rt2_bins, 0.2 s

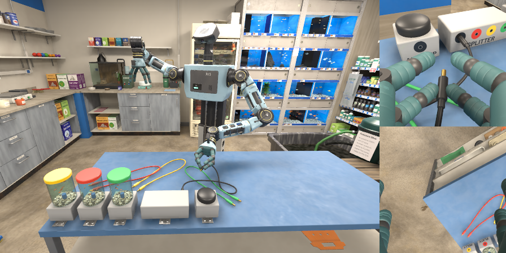R 337 -346 1281, 0 0 -100, 0 100 0, 112, tips 19 -66 131, 19 66 131, -19 66 131, -19 -66 131. L 554 201 955, 94 14 -32, 14 -99 -1, 14, tips 19 15 131, 19 -15 131, -19 -12 130, -19 11 129. Base. Camera 1211 473 1411, -83 -43 -35, -47 88 1

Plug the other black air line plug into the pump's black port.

0 128 128 128 128 128 128 0 128 128 128 128 128 128 128 128 128 128 128 128 144 136 120 127 128 162 222 128 128 128 128 128 128 128 128 128 128 128 128 128 128 128
